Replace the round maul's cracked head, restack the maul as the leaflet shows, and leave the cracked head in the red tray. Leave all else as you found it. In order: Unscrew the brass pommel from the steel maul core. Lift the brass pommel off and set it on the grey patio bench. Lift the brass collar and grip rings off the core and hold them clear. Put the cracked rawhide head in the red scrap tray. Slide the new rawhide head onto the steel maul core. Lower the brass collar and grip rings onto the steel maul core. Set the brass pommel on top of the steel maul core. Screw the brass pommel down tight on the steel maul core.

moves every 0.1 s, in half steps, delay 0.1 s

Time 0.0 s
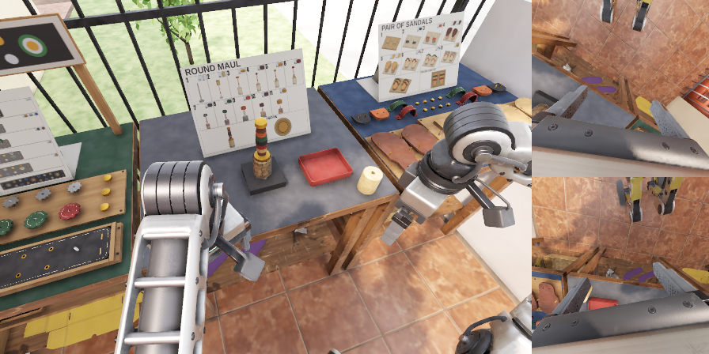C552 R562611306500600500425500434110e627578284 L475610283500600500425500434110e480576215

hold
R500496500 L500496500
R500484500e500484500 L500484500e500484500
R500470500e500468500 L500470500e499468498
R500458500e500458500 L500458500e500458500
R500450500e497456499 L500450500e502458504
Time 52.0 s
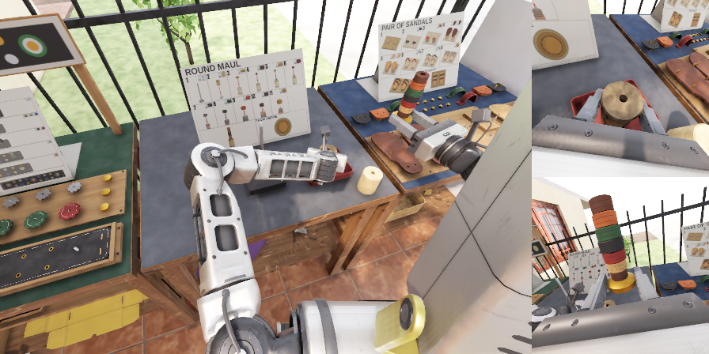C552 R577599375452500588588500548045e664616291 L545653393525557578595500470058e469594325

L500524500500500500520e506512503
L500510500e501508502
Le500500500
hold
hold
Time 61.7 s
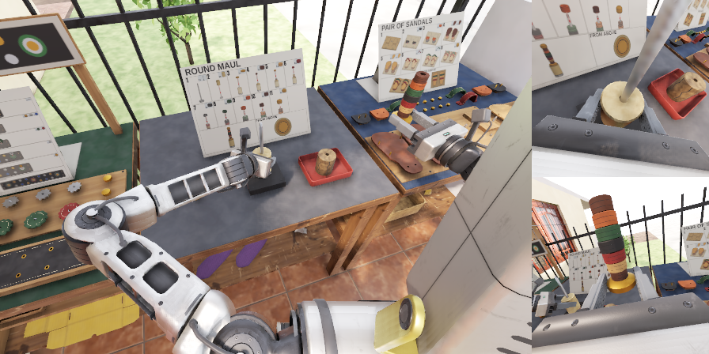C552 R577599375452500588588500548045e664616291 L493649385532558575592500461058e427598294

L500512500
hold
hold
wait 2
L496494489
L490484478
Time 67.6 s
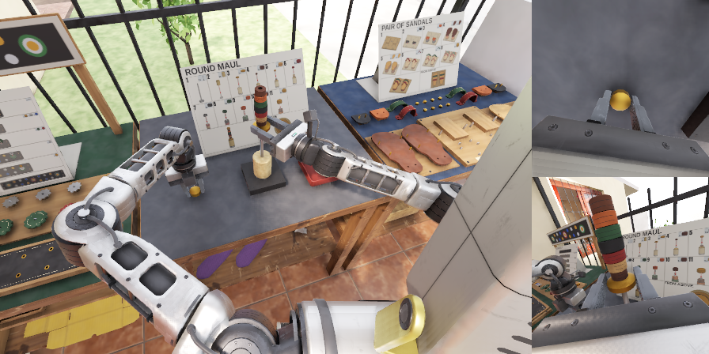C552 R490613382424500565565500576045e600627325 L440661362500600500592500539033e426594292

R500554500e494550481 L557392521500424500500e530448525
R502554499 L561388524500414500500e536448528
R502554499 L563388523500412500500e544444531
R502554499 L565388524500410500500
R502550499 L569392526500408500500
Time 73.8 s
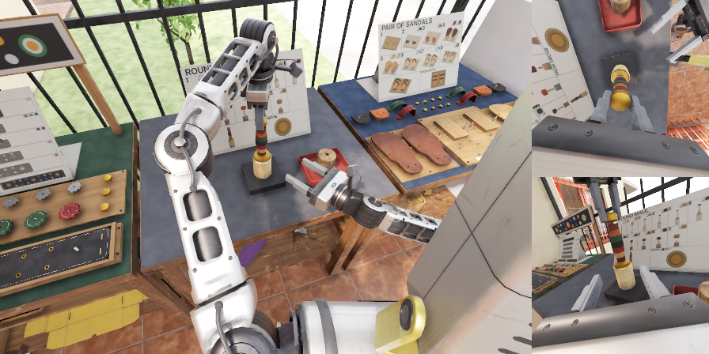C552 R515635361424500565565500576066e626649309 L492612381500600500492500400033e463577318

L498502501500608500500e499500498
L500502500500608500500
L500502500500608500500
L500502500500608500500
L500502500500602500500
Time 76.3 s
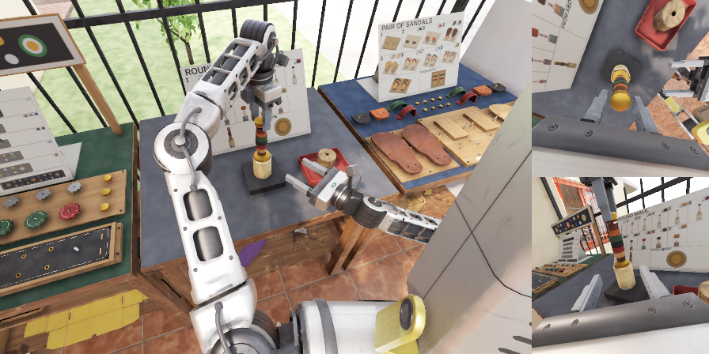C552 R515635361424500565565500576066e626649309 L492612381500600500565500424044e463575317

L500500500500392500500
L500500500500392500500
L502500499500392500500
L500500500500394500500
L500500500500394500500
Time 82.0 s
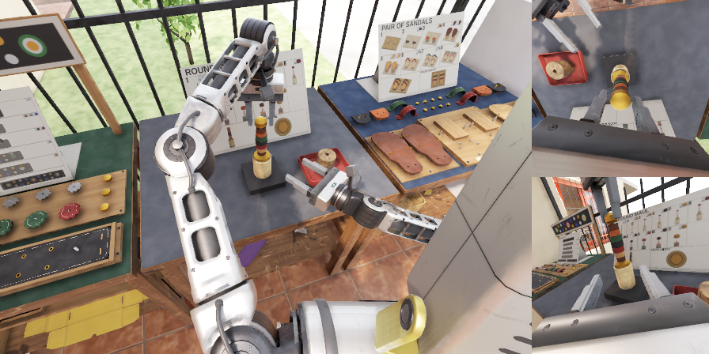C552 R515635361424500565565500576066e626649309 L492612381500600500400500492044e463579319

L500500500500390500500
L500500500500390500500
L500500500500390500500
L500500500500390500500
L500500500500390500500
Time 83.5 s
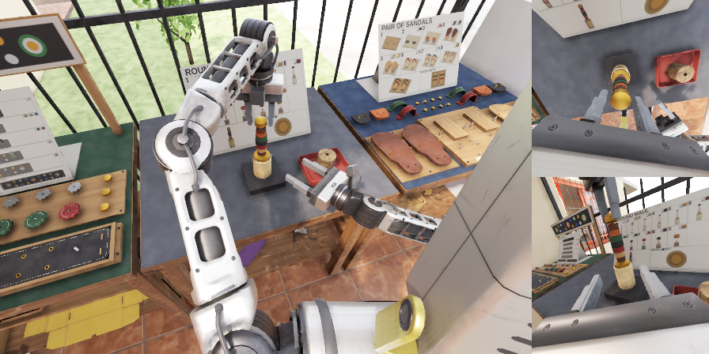C552 R515635361424500565565500576066e626649309 L491612381500600500600500500044e464574317

L500500500500392500500e502488495
L500500500500390500500
L500500500500390500500
L500502500500390500500
L500500500500390500500
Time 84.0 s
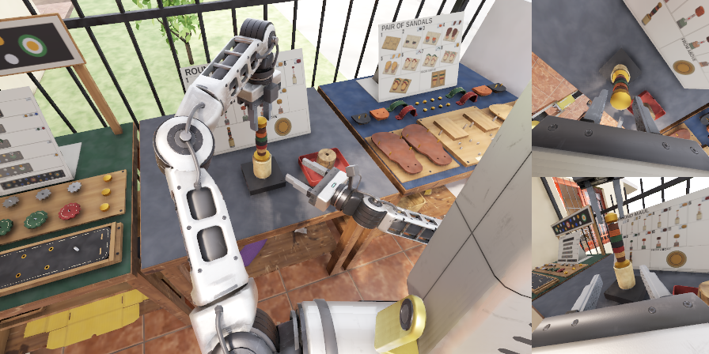C552 R515635361424500565565500576066e626649309 L491612381500600500552500585044e464572316

L500498500500390500500
L500498500500390500500
L500500500500398500500
L500502500500430500500
L500502500500468500460
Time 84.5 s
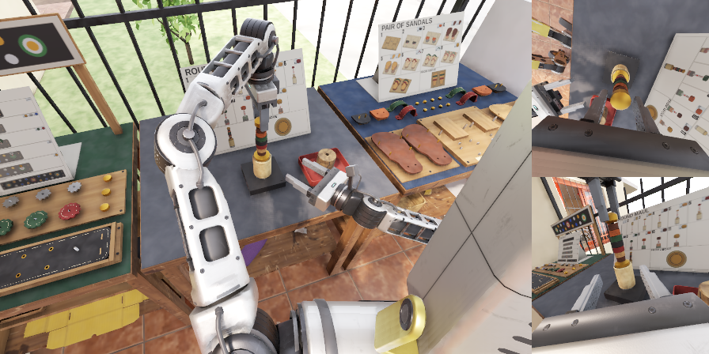C552 R515635361424500565565500576066e626649309 L492612381500600500459500591044e465570315

L500502500500494500460
L500500500500512500461
L500500500500552500500e500498500
L500500500500590500500
L499500498500608500500
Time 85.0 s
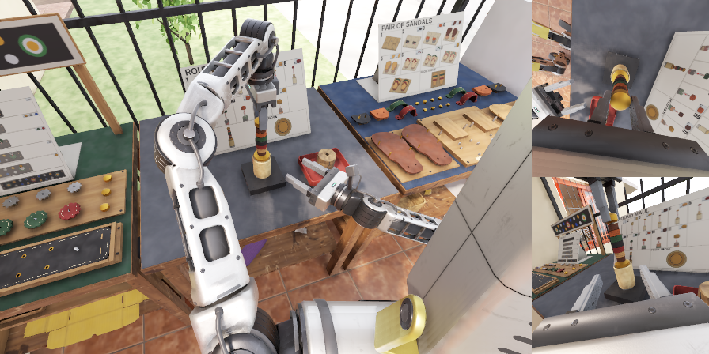C552 R515635361424500565565500576066e626649309 L492612381500600500477500597032e465570315

L499500498500612500500
L500500500500612500500
L500500500500612500500
L500500500500612500500
L500500500500612500500
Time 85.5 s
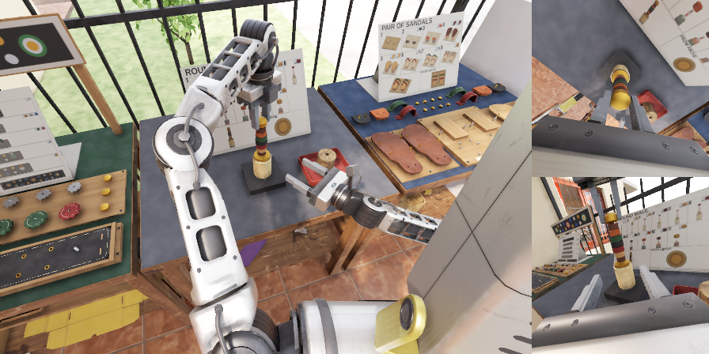C552 R515635361424500565565500576066e626649309 L492612381500600500572500570032e464572316

L500500500500612500500
L499500498500610500500
L499500498500610500500
L500500500500612500500e502498499
L500500500500612500500
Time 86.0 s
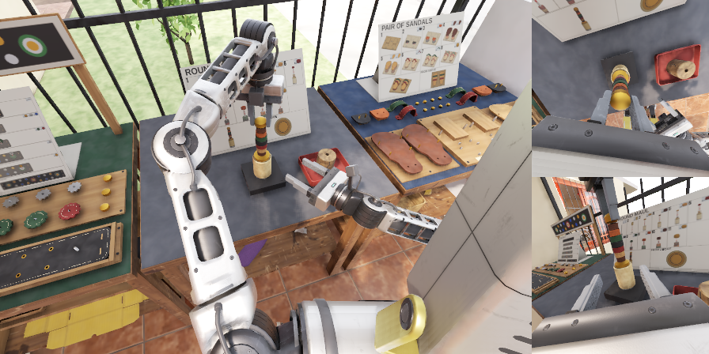C552 R515635361424500565565500576066e626649309 L491612381500600500597500474032e463575317

L500500500500612500500
L500500500500612500500
L500500500500612500500
L500500500500612500500
L500500500500610500500
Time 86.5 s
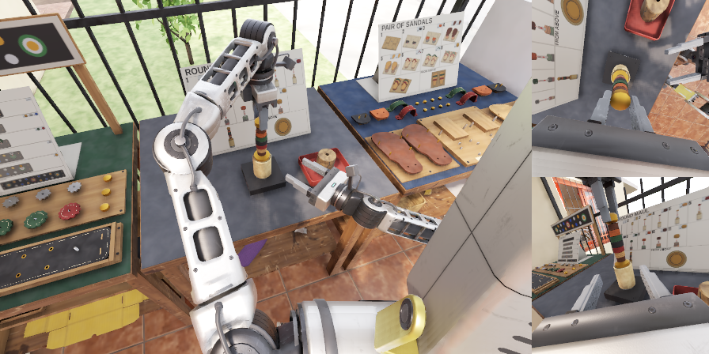C552 R515635361424500565565500576066e626649309 L492612381500600500526500403032e463576317

L499500498500610500500
L500498500500612500500
L500498500500612500500
L500498500500612500500
L500498500500612500500
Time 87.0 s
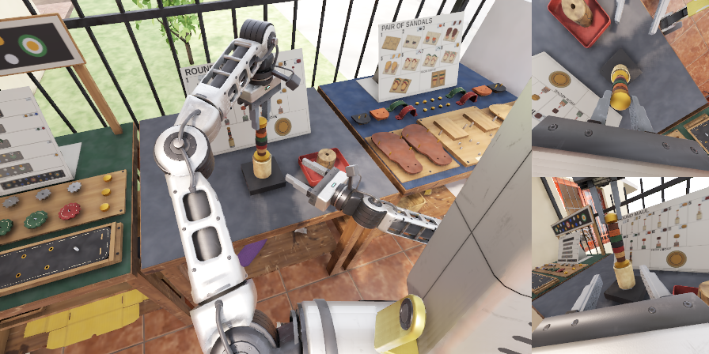C552 R515635361424500565565500576066e626649309 L492612381500600500430500428032e463578318

L500498500500612500500
L500498500500612500500
L500498500500604500500
L500498500500564500500
L500498500500524500500
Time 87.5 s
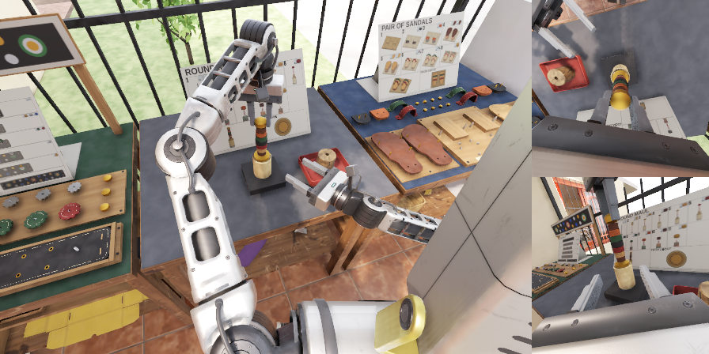C552 R515635361424500565565500576066e626649309 L491612381500600500402500518032e463580319

hold
hold
L499498498500492500512
L499498498500480500500e500492496
L500498500500446500500
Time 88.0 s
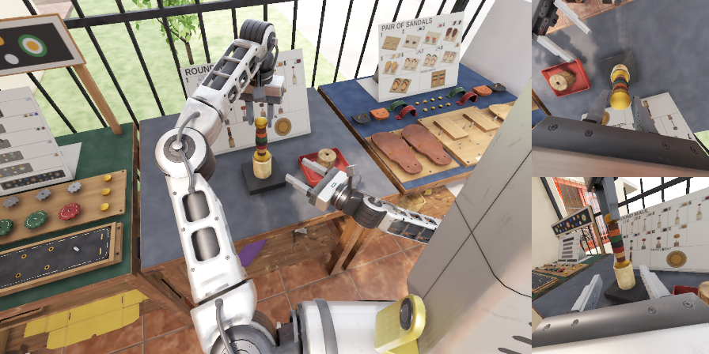C552 R515635361424500565565500576066e626649309 L491612381500600500402500520040e463580319

L503500501500410500500
L500502500500392500500
L500500500500390500500
L500500500500390500500
L500500500500390500500
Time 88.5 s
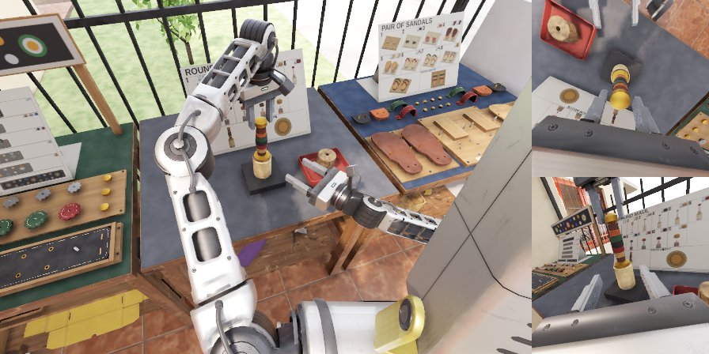C552 R515635361424500565565500576066e626649309 L491612381500600500416500445044e463578318

L500500500500390500500
L500500500500390500500e500490496
L500500500500390500500
L500500500500390500500
L500500500500390500500
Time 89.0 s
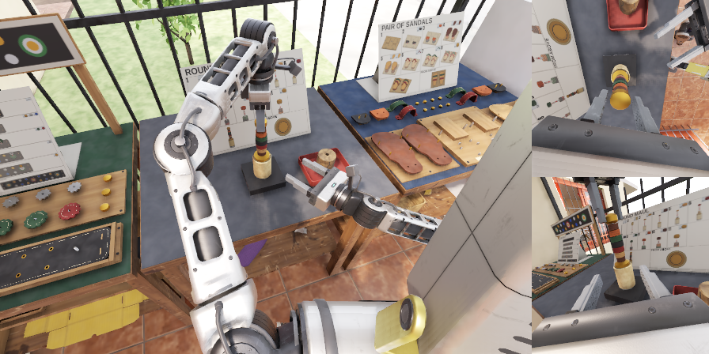C552 R515635361424500565565500576066e626649309 L492612381500600500503500400044e463577318

L500500500500390500500
L500500500500390500500
L500500500500390500500
L500500500500390500500
L500500500500390500500e502488495
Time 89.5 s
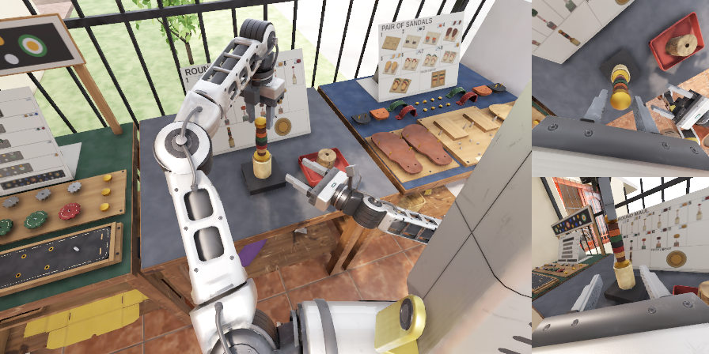C552 R515635361424500565565500576066e626649309 L491612381500600500592500460044e463576317

L500500500500390500500
L500500500501390502500
L500502500500390500500
L502500499500390500500
L500498500500390500500
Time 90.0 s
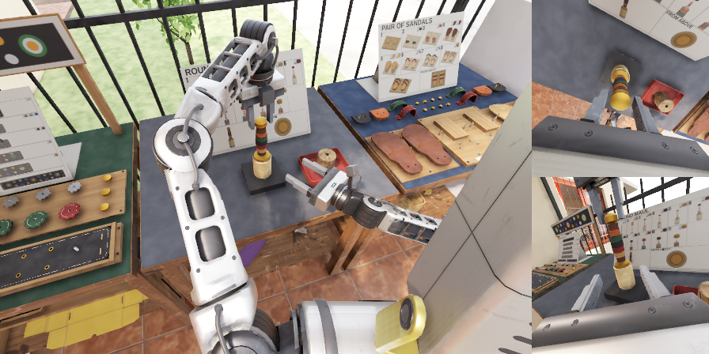C552 R515635361424500565565500576066e626649309 L492612381500600500581500558044e464573316

L500498500500390500500
L500500500500390500500
L500502500500390500500e506486494
L500500500500390500500
L500498500500398500500
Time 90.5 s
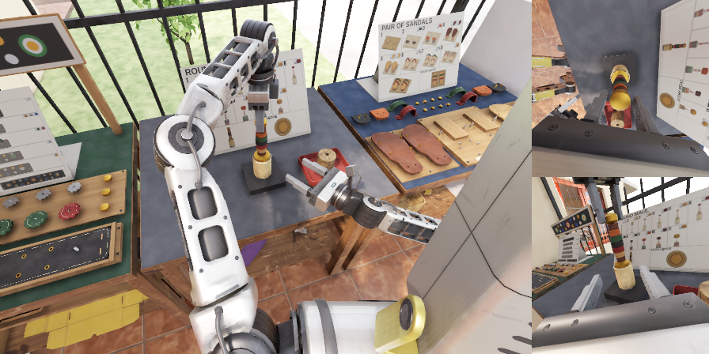C552 R515635361424500565565500576066e626649309 L492612381500600500493500600044e465571315

L500502500500430500500
L500502500500468500460
L500502500500494500460
L500500500500512500461
L500500500500552500500
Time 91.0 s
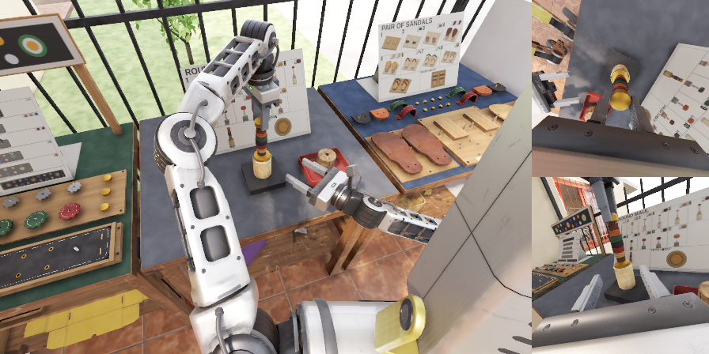C552 R515635361424500565565500576066e626649309 L492612381500600500452500588033e465570315

L500500500500592500500
L500500500500608500500
L500500500500610500500
L500500500500612500500
L500500500500612500500
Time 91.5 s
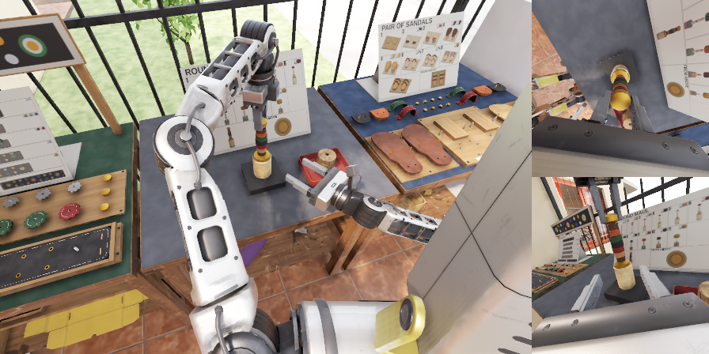C552 R515635361424500565565500576066e626649309 L492612381500600500537500593033e464572316

L500500500500612500500
L500500500500612500500
L500500500500612500500
L500500500500612500500e500500500
L500500500500610500500
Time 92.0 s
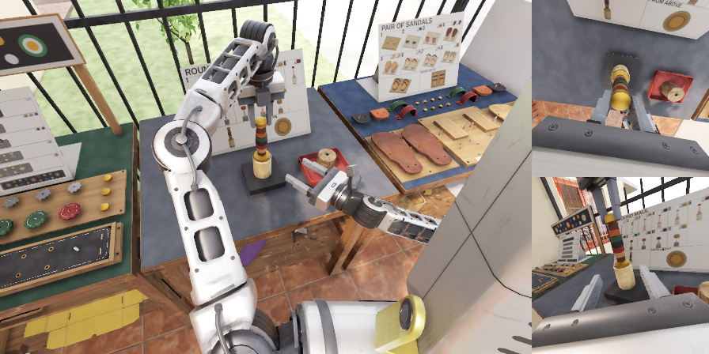C552 R515635361424500565565500576066e626649309 L492612381500600500599500515033e463574317

L500500500500610500500
L500500500500612500500
L500500500500612500500
L500500500500612500500
L500500500500612500500
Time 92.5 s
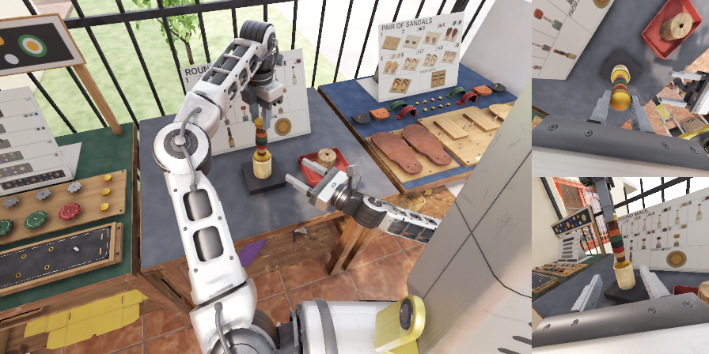C552 R515635361424500565565500576066e626649309 L492613381500600500571500430033e463576317

L500498500500612500500
L500498500500612500500
L500498500500610500500
L500498500500610500500
L500498500500612500500
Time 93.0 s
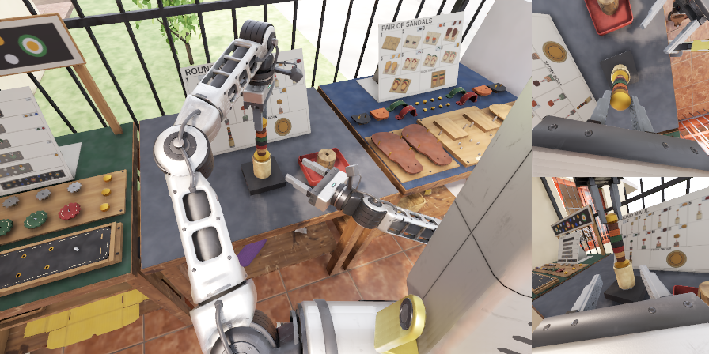C552 R515635361424500565565500576066e626649309 L492613381500600500476500403033e463578318

L500498500500612500500e501496497
L500498500500612500500
L500498500500612500500
L500498500500612500500
L500498500500604500500
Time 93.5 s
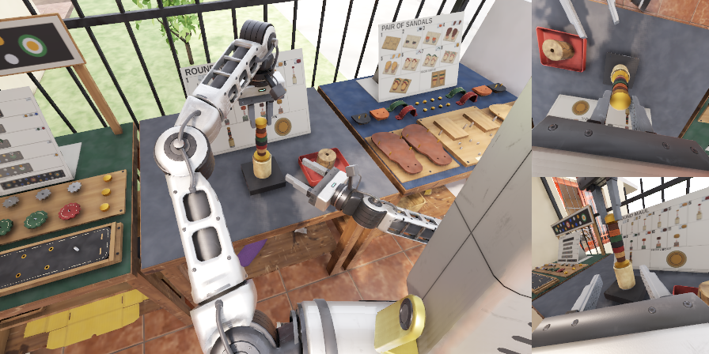C552 R515635361424500565565500576066e626649309 L492613381500600500402500482033e463578318

L500498500500564500500
L500498500500524500500
hold
hold
L499498498500492500511
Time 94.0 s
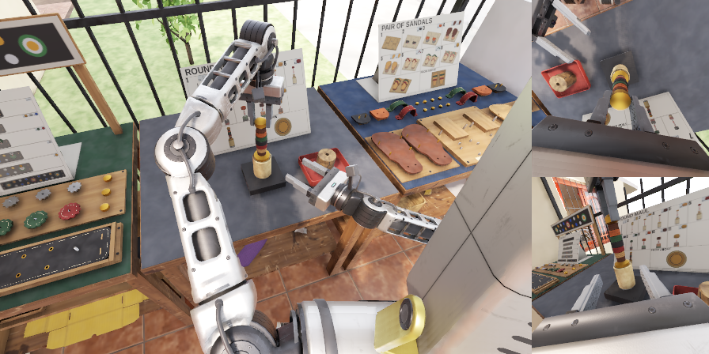C552 R515635361424500565565500576066e626649309 L492613381500600500402500522033e463579319

L499498498500480500500
L500498500500444500500
L500502500500410500500
L502502499500394500500
L500500500500390500500
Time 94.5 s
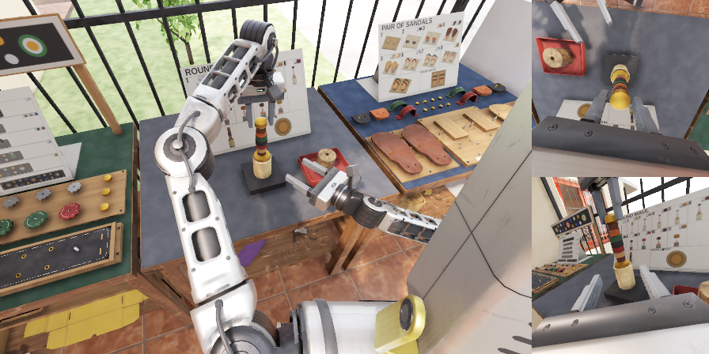C552 R515635361424500565565500576066e626649309 L491613381500600500404500473044e463579318

L500498500500388500500
L500500500500388500500
L500500500500390500500e500490496
L500500500500390500500
L500500500500390500500
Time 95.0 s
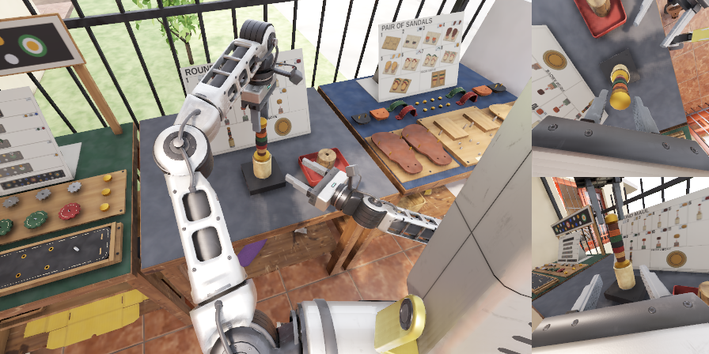C552 R515635361424500565565500576066e626649309 L491612381500600500474500403044e463578318

L500500500500390500500
L500500500500388500500
L500500500500388500500
L500500500500390500500
L500500500500390500500
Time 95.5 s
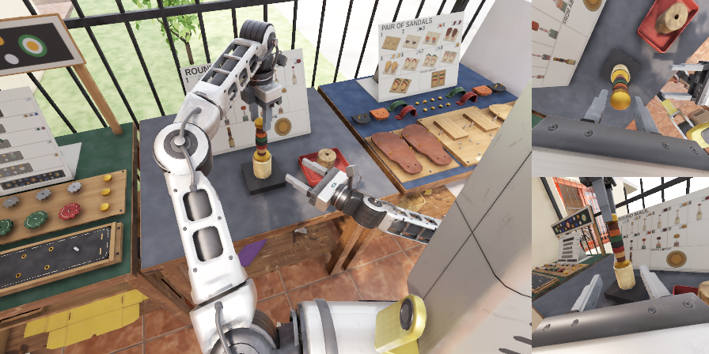C552 R515635361424500565565500576066e626649309 L491612381500600500570500428044e463576318

L500500500500390500500e502488495
L500500500500390500500
L500500500500390500500
L500500500500390500500
L500500500500388500500
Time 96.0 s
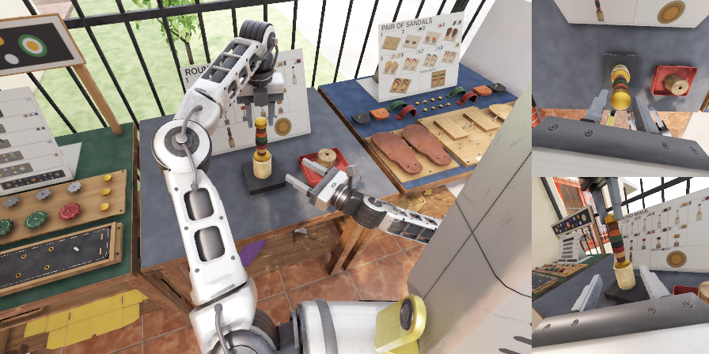C552 R515635361424500565565500576066e626649309 L491612381500600500597500523044e463574317

L500500500500388500500
L502500499500390500500
L500500500500396500500
L500500500500430500500
L500502500500468500460
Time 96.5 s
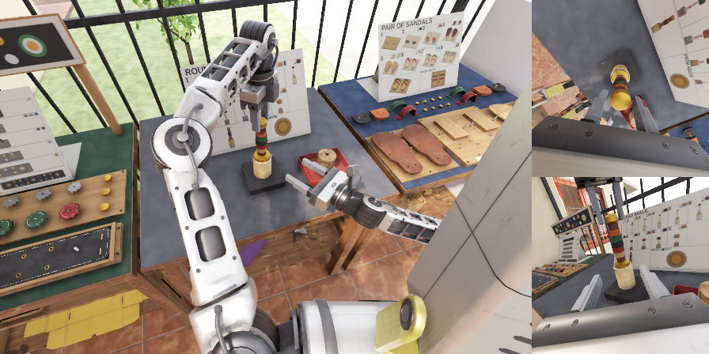C552 R515635361424500565565500576066e626649309 L491612381500600500535500594044e464573316

L500502500500494500460
L500502500498512501467e506496499
L500502500500548500500
L500502500500584500500
L500502500500600500500
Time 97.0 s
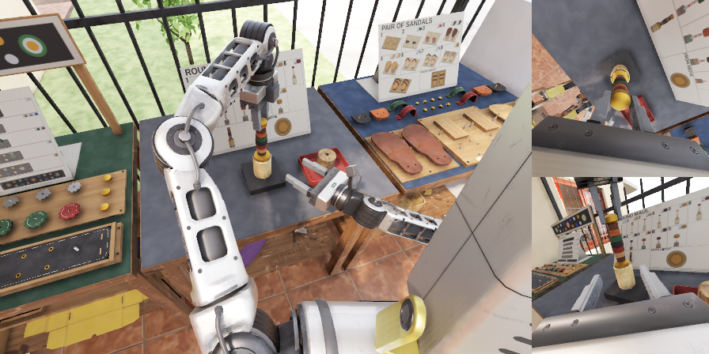C552 R515635361424500565565500576066e626649309 L492613381500600500550500586033e464572316

L500500500500602500500
L500500500500602500500
L500500500500602500500
L500500500500604500500
L500500500500604500500
